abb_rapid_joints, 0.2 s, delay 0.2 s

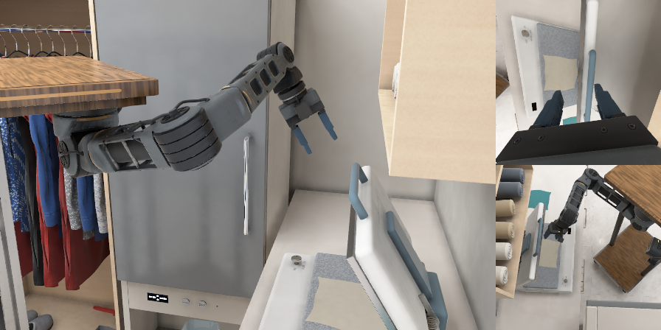R joints 82 103 -67 111 -97 92 -30, 791 -283 496, 43 -27 -86, 75 -43 51, 59. Torso joints 495. Camera 32 -1166 797, 51 81 -30, 85 -53 1
MoveAbsJ [82.4,102.6,-67.0,111.1,-97.2,92.4,-30.2], vmax, fine, tool0;
g_MoveTo 59.1;
Set_torso [494.8];

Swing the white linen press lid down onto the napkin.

MoveAbsJ [82.8,101.8,-71.9,107.3,-105.5,90.7,-22.9], vmax, fine, tool0;
